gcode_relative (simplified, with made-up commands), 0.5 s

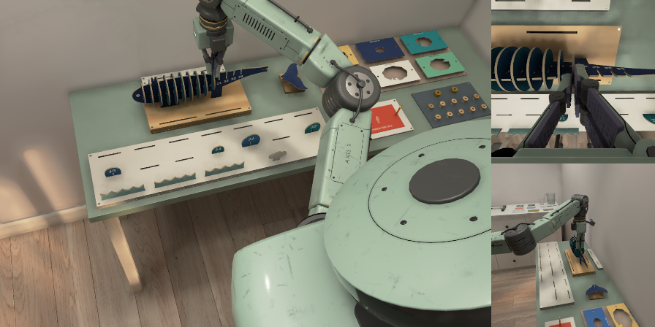R 811 19 127, 0 -1 -100, -1 -100 1, 2. Base. Camera 48 266 971, 47 -24 -85, -31 -94 9

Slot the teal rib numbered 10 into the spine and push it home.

G91 G1 X-0.2 Y0.0 Z-0.2 A0.0 B0.0 C0.0 S17.5
